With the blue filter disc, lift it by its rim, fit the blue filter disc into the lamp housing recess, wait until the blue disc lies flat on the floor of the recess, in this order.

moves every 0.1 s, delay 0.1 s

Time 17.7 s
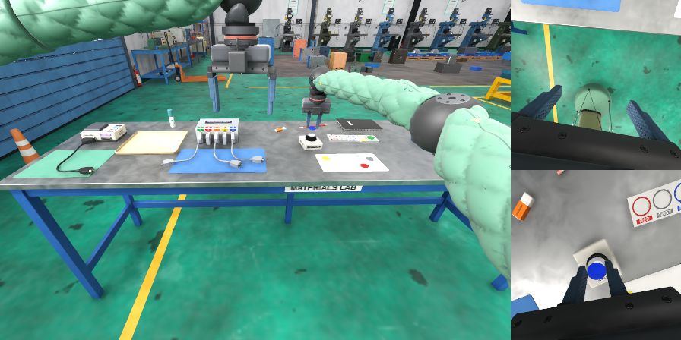C533 R565598483503598519599500486031e595540348 L493541370500600500599500486110e373505340

R500511497
R500508497
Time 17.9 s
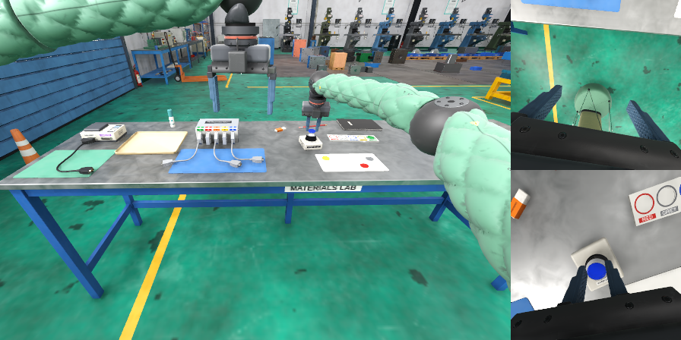C533 R565601483503598519599500486031e595541348 L493541370500600500599500486110e372505340

R501505497
R501503497
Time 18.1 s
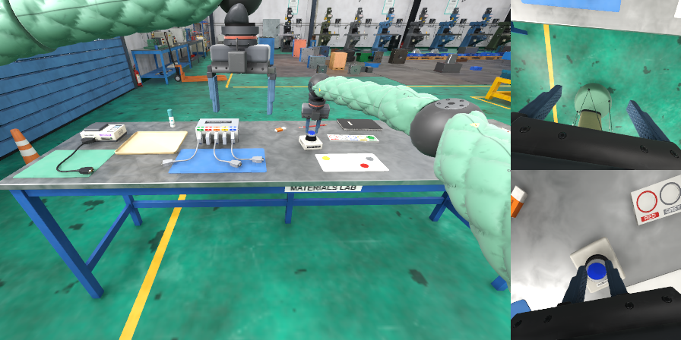C533 R565602483503598519599500486031e596542348 L493541370500600500599500486110e372505340

R501502497
hold
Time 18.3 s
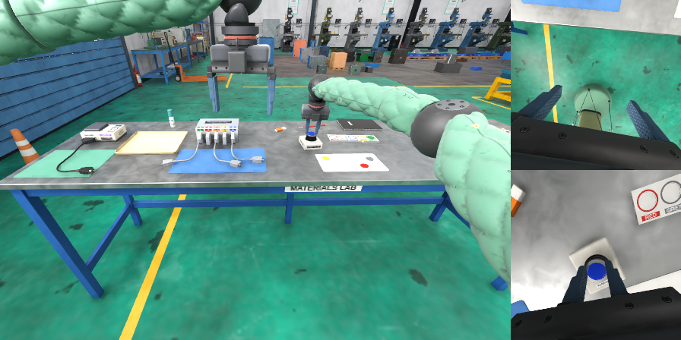C533 R565603483503598519599500486031e596542348 L493541370500600500599500486110e372505340

R501499497
R500499496
